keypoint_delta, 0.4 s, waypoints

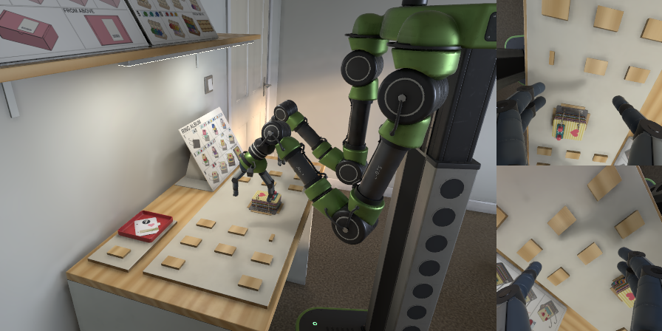R 112 567 1389, 0 100 0, 60 0 -80, 114, tips 0 -66 146, 12 65 147, -12 65 147. L 22 546 1003, 0 100 0, -97 0 24, 100, tips 0 59 146, 12 -58 147, -12 -58 147. Base. Camera 1515, 1 40 92, 100 -1 0

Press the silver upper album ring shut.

done
